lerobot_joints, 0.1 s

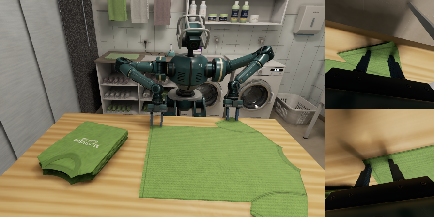R joints 113 50 -123 117 -108 61 -109, 492 -219 20, 42 0 -91, 0 100 0, 46. L joints -35 129 20 138 66 -46 84, 391 258 18, 42 0 -91, 1 100 0, 46. Torso joints 258. Base. Camera 1434 -165 621, -89 -2 -46, -3 100 2
{"right_j1.pos": 113.1, "right_j2.pos": 50.4, "right_j3.pos": -122.8, "right_j4.pos": 116.6, "right_j5.pos": -108.1, "right_j6.pos": 60.5, "right_j7.pos": -108.8, "right_grip.pos": 41, "left_j1.pos": -35.4, "left_j2.pos": 128.7, "left_j3.pos": 19.8, "left_j4.pos": 137.6, "left_j5.pos": 66.2, "left_j6.pos": -46.1, "left_j7.pos": 83.8, "left_grip.pos": 42, "t1.pos": 257.7, "forward.pos": 0.0, "left.pos": 0.0, "turn_left.pos": 0.0}

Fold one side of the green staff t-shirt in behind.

{"right_j1.pos": 112.9, "right_j2.pos": 50.3, "right_j3.pos": -122.8, "right_j4.pos": 116.5, "right_j5.pos": -108.3, "right_j6.pos": 60.4, "right_j7.pos": -108.6, "right_grip.pos": 41, "left_j1.pos": -35.7, "left_j2.pos": 128.8, "left_j3.pos": 19.9, "left_j4.pos": 137.6, "left_j5.pos": 65.9, "left_j6.pos": -46.1, "left_j7.pos": 84.1, "left_grip.pos": 42, "t1.pos": 257.6, "forward.pos": -0.2, "left.pos": 0.0, "turn_left.pos": 0.0}
